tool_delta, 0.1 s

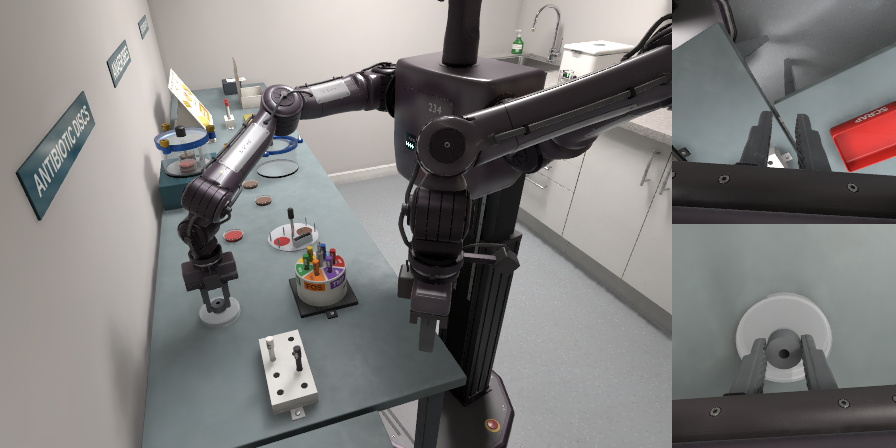R -301 664 741, 0 100 0, 93 0 37, 30. L 114 473 444, 0 100 0, -26 0 -96, 21. Base. Camera 695, -2 53 85, 100 4 0

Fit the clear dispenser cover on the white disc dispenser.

R500500491500500496470 L500500500 B500500500
